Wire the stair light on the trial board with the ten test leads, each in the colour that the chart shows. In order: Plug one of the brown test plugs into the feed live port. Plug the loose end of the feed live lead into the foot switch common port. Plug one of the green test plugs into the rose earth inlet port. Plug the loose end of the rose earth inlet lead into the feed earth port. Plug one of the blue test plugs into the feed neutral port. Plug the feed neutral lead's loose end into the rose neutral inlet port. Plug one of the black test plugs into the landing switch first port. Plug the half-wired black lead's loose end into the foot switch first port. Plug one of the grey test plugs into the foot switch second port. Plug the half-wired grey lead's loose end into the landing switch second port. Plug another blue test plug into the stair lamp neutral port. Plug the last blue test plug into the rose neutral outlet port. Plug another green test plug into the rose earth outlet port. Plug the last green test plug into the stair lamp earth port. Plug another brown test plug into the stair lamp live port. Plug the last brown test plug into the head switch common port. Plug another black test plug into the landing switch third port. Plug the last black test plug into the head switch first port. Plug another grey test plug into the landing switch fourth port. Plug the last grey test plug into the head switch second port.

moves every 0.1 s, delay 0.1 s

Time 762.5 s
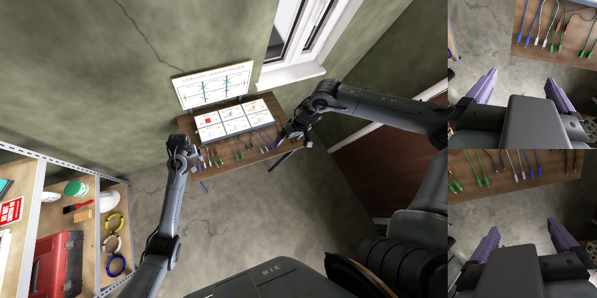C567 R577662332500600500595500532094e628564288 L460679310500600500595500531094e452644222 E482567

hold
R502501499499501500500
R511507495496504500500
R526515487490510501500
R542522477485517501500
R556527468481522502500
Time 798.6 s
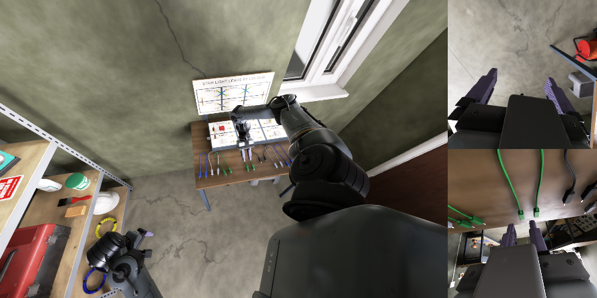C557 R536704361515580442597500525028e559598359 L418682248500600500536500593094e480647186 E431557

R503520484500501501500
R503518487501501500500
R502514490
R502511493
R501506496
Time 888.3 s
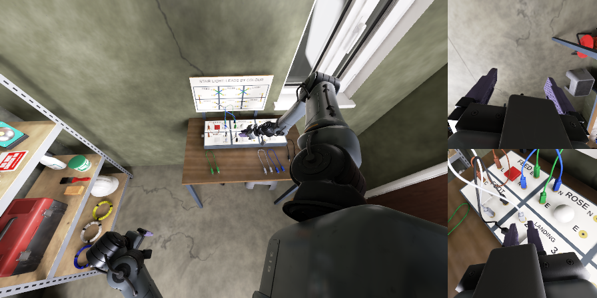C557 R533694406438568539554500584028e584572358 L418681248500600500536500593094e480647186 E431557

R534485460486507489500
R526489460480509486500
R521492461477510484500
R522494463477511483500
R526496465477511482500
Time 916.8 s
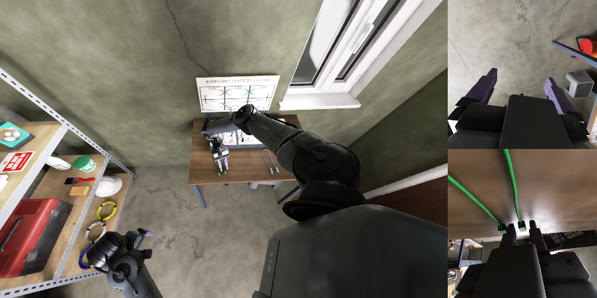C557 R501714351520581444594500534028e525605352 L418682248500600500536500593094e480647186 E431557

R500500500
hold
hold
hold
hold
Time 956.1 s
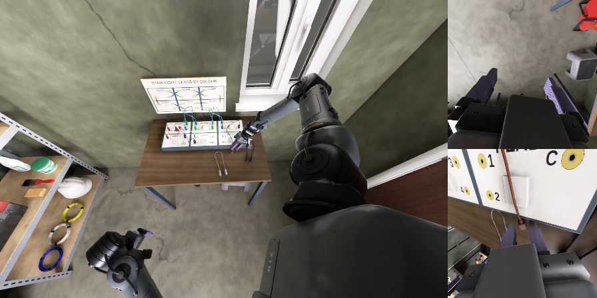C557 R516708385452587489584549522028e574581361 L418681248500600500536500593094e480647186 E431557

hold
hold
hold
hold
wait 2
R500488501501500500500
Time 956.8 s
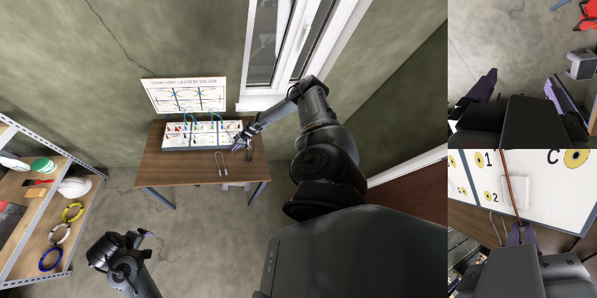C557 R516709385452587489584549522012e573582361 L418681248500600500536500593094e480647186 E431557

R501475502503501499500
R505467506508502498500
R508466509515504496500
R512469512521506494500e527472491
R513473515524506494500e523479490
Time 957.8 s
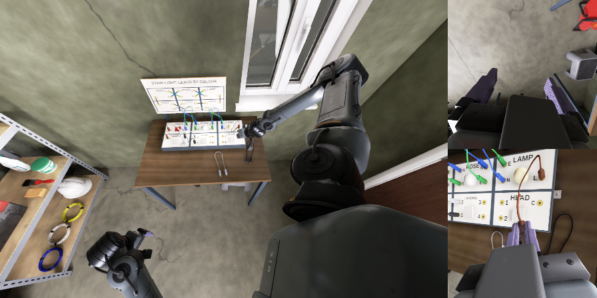C557 R526686398473577558595513528012e587566357 L418682248500600500536500593094e480647186 E431557

R511509523524507494500
R506515525517505496500
R500519526509502498500
R497520519
R498518509
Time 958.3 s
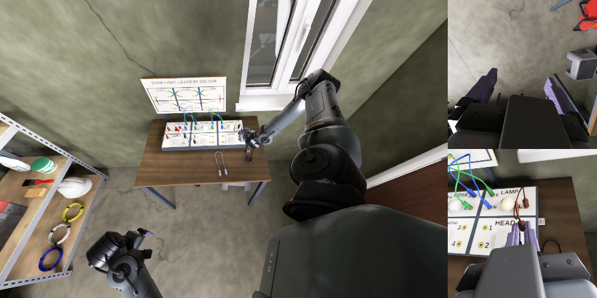C557 R529694410482560578597500523012e576579360 L418682248500600500536500593094e480647186 E431557

R500511503
hold
hold
hold
R499504499500501500500
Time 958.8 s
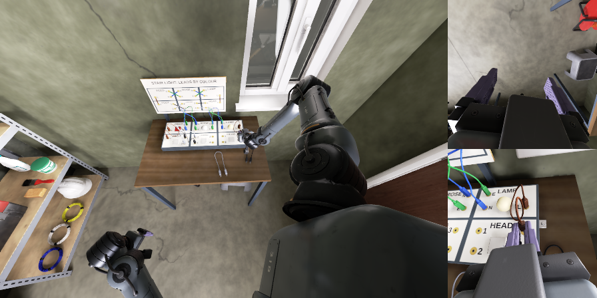C557 R529697411482560578597500523012e574581360 L418682248500600500536500593094e480647186 E431557

R499508499
R499509500
R500508500
hold
hold
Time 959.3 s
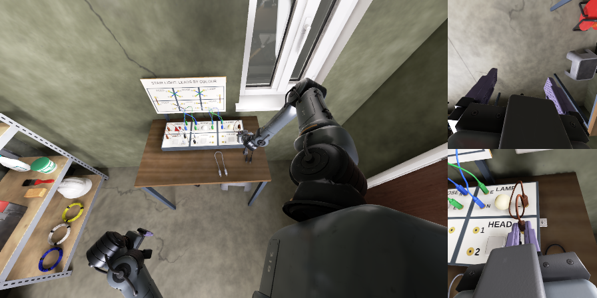C557 R528700411483560578598500522012e572585360 L418682248500600500536500593094e480647186 E431557

hold
R500506499
R500511499
R500512499
R500512500
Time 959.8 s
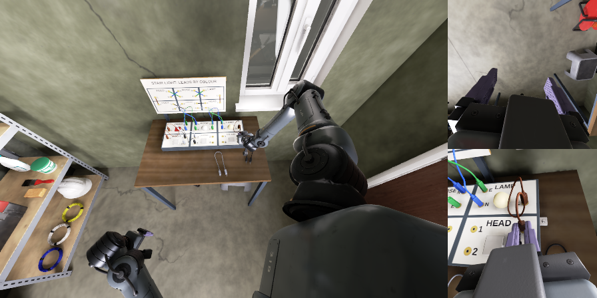C557 R528703411483559579598500522012e571587360 L418682248500600500536500593094e480647186 E431557

R500511499
R500510499
R500506499
R500503499
R500502499
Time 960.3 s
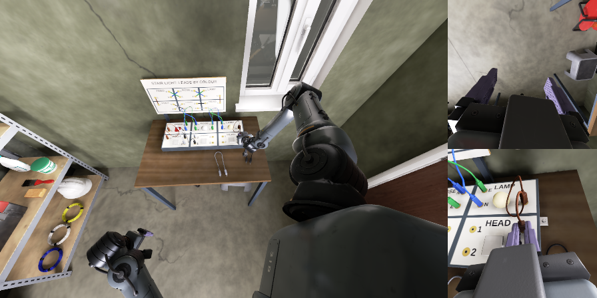C557 R528702411482559579598500522012e571587360 L418682248500600500536500593094e480647186 E431557

hold
hold
R499502499499500500510
R500502499499500500509
hold
hold
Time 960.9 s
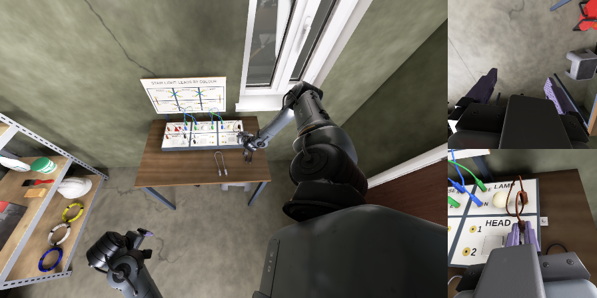C557 R528703411482560578598500522022e571587360 L418682248500600500536500593094e480647186 E431557

hold
hold
R501494495
R503486485
R505480477500500499507
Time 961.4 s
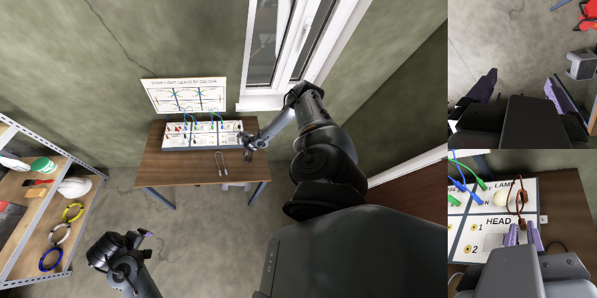C557 R529700408482560578598501522021e573584360 L418682248500600500536500593094e480647186 E431557

R507478470
R508479465495501500500
R508482460486503500500
R505485463479504500500
R504488470475504499500e525470490
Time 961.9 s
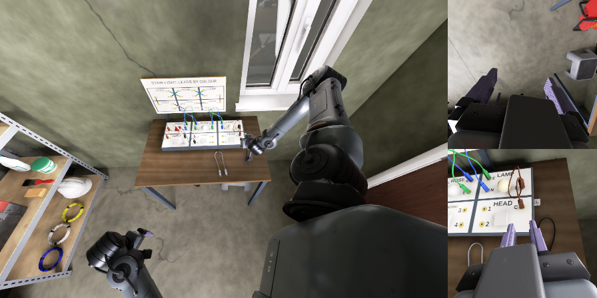C557 R532689389485574566598504518028e583569358 L418682248500600500536500593094e480647186 E431557

R505491476473505499500e523479489
R506494480472506499500
R506497485471506498500
R506499490470506498500
R506500493470506498500
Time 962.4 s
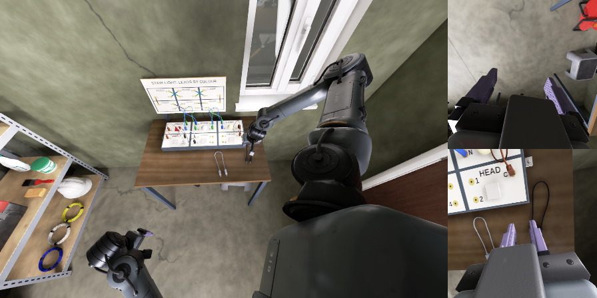C557 R535686379491597522600508506028e591562355 L418682248500600500536500593094e480647186 E431557

R506502495470506498500
R505505497471506499500
R505510498471505499500
R504515498472505499500
R503521498475505499500
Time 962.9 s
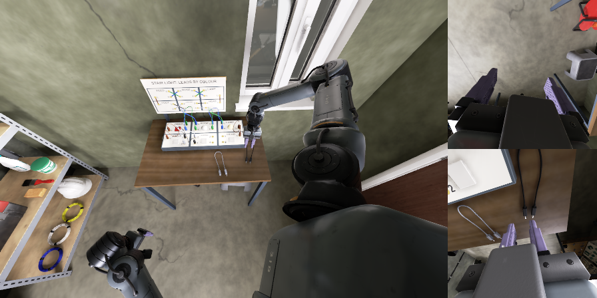C557 R538692377493593464599504491028e579571360 L418682248500600500536500593094e480647186 E431557

R503526498477505499500
R502526499481504499500
R502524500487502499500
R501516501493501500500
R500506501498501500500
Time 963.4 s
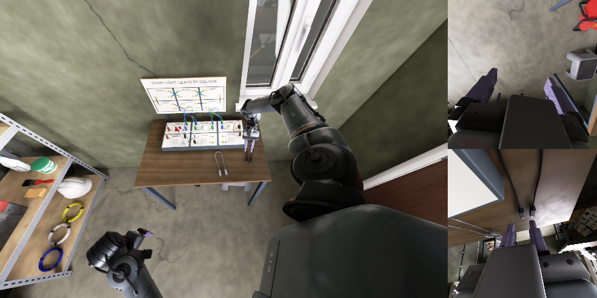C557 R539703376491580441599500485028e556593361 L418682248500600500536500593094e480647186 E431557

hold
hold
hold
hold
R498509494500500500492
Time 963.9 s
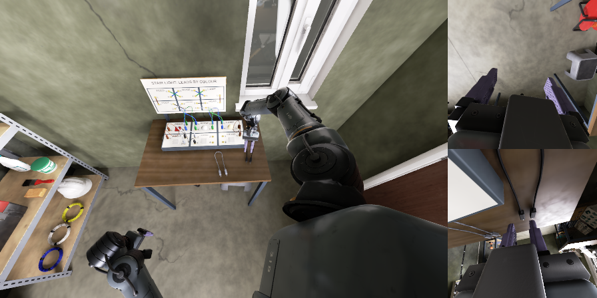C557 R539703377491581441599500485028e556593361 L418682248500600500536500593094e480647186 E431557

R497519487
R497521484
R497518487
R498514491
R499510493
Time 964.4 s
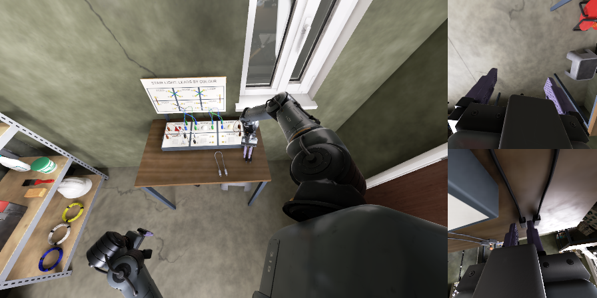C557 R537713370491580441599499485020e556598359 L418682248500600500536500593094e480647186 E431557

R500505496
R500502499
hold
R500500500500500501480
R500500500
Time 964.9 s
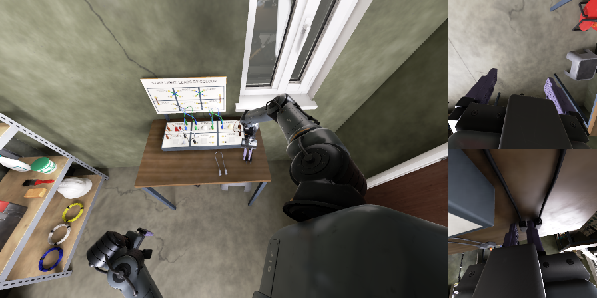C557 R537714369491580441599500485020e557599359 L418682248500600500536500593094e480647186 E431557

hold
hold
hold
hold
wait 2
R500487500501500500500
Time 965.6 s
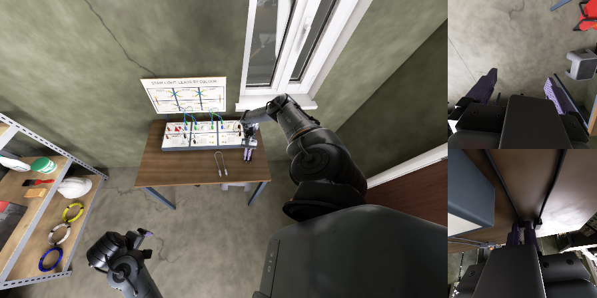C557 R537714369491580441599500485012e557599359 L418682248500600500536500593094e480647186 E431557

R499474500502499500500
R499466502505495503500
R497464501508491506500
R496463501511487509500
R494463501514483511500
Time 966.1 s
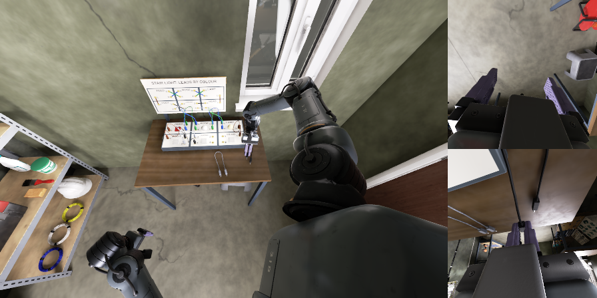C557 R536697370491587451600510498012e573579361 L418682248500600500536500593094e480647186 E431557

R493464501516482512500
R493465501517482513500e535464488
R493465501517482513500e533471484
R493465501517482512500e530471483
R493466501517482512500e528471481
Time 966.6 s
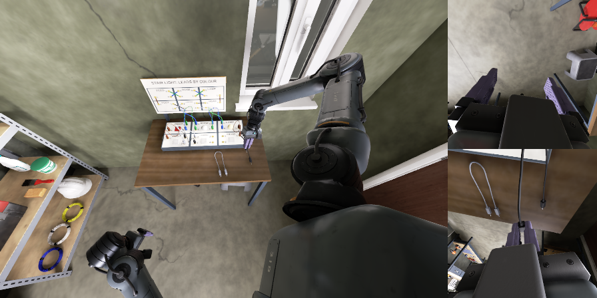C557 R532677370482596477589526538012e591560354 L418682248500600500536500593094e480647186 E431557

R492466501517482512500e527473479
R492466501518482512500
R489465502518483513500
R483466502518483513500
R475469501518483512500
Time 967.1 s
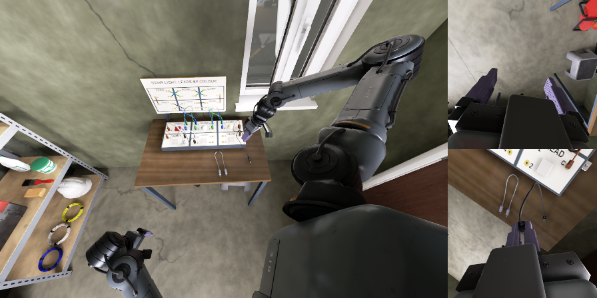C557 R526657371463593501563524574012e604546342 L418681248500600500536500593094e480647186 E431557

R462475501517484511500
R450480502516486509500
R443486502515489508500
R442491501513490507500
R444493500511491506500
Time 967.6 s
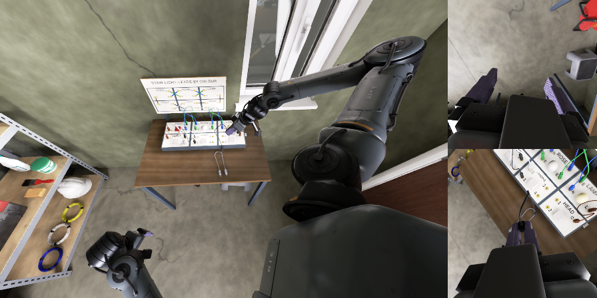C557 R496647372445582516537506593012e600551347 L418681248500600500536500593094e480647186 E431557

R449493501510492505500
R462494501507495504500
R475496501504497503500
R488498500
hold
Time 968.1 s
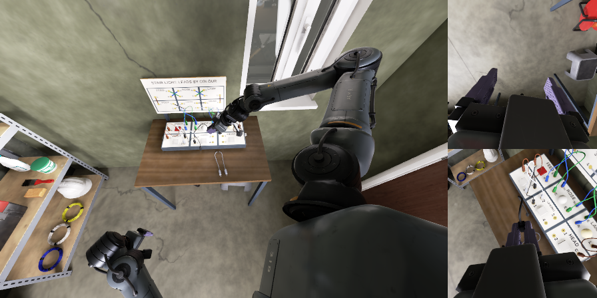C557 R481645372440577519530499595012e591558354 L418681248500600500536500593094e480647186 E431557

hold
hold
hold
hold
hold
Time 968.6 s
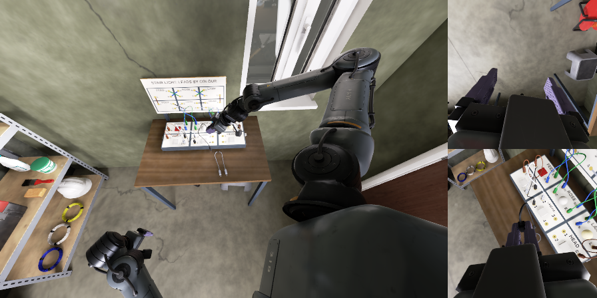C557 R481645372440577520530500595012e591558354 L418681248500600500536500593094e480647186 E431557

hold
hold
hold
hold
hold
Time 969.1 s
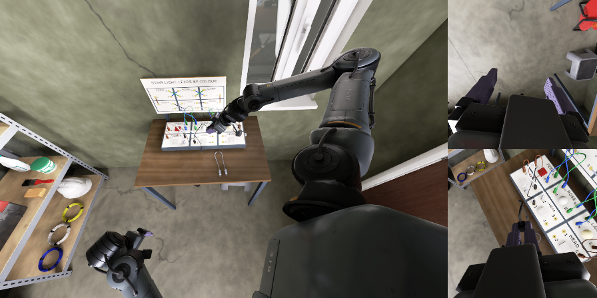C557 R481645372440577520530500595012e591558354 L418681248500600500536500593094e480647186 E431557

hold
hold
hold
hold
hold
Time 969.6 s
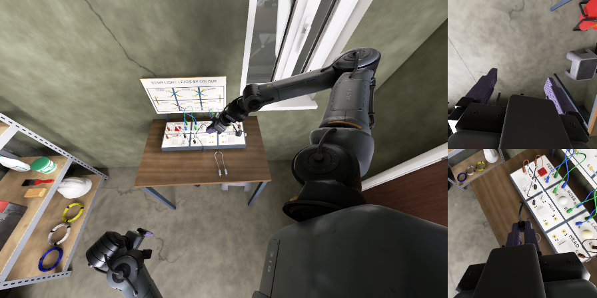C557 R481645372440577520530500595012e591558354 L418681248500600500536500593094e480647186 E431557

hold
hold
hold
hold
hold
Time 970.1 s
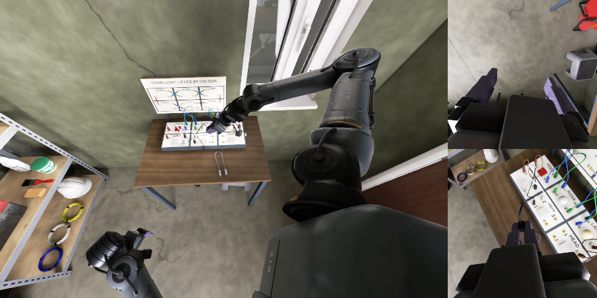C557 R481645372440577520530500595012e591558354 L418681248500600500536500593094e480647186 E431557

R500515504501499502500
R500530509501499504500
R500539512501500505500
R499541514502501506500
R497542520502502506500
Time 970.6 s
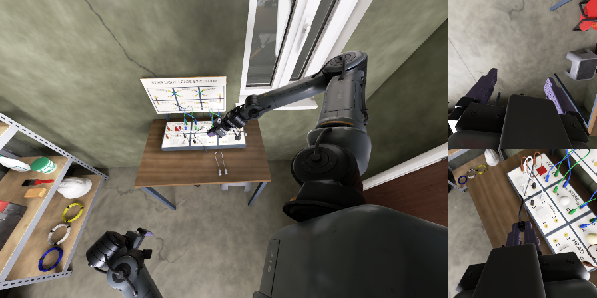C557 R481660377434572521530500595012e586563357 L418681248500600500536500593094e480647186 E431557

R495542527502503506500
R491540537503505507500
R488538545503508507500
R488536548503510507500
R491534546503511506500
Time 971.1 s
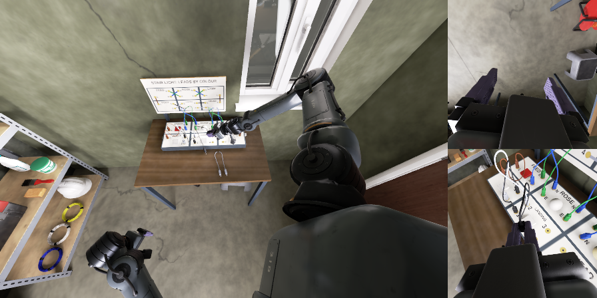C557 R475684401428562533542500591012e572580361 L418681248500600500536500593094e480647186 E431557

R505529535502514504500e476525501
R517524522501516502500e487516499
R517521512501513501500
R512521504500508500500
R504512501
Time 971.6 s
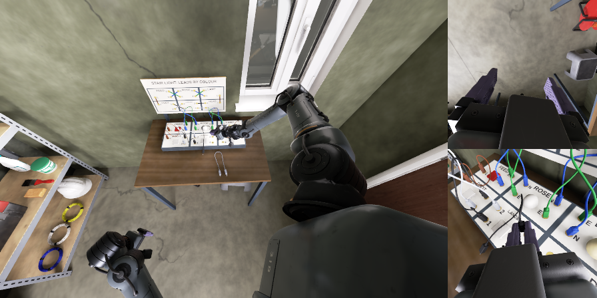C557 R481696409435559548559500580012e564591361 L418682248500600500536500593094e480647186 E431557

hold
hold
hold
R501504500
R502507501
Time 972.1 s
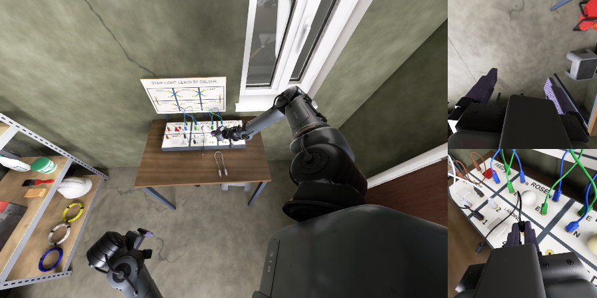C557 R481697409435559548560500580012e564592360 L418682248500600500536500593094e480647186 E431557

R501509500501500500500
R500508500
hold
R501502500
hold
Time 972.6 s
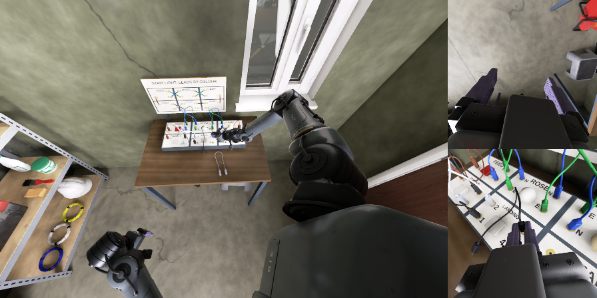C557 R481700409435558549560500580012e563595360 L418682248500600500536500593094e480647186 E431557

hold
R501506500
R501511500
R501513500
R500514500
